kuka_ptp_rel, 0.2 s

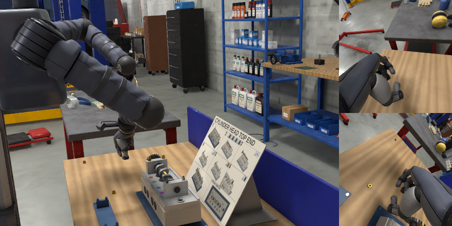R joints 53 4 -99 88 53 -43 -7, 329 175 929, 6 -1 -100, -10 99 -1, 13, tips 17 27 106, 17 66 108, 6 43 74, -10 40 66, -21 39 60. L joints 97 57 -124 123 66 -101 -159, 412 364 1094, 36 14 -92, 54 -84 8, 12, tips 17 -28 106, 17 -66 108, 6 -44 74, -10 -40 66, -21 -39 59. Torso joints 900. Base. Camera 53 -1274 1452, 30 92 -23, 95 -32 -5

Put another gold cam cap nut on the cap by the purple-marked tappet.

R: PTP_REL {A1 -5.14, A2 -3.06, A3 -1.19, A4 -5.92, A5 -3.53, A6 2.91, A7 1.06}
L: PTP_REL {A1 -0.01, A2 -0.11, A3 0.03, A4 -0.01, A5 0.07, A6 -0.05, A7 0.07}
L: GRIP(11.7)
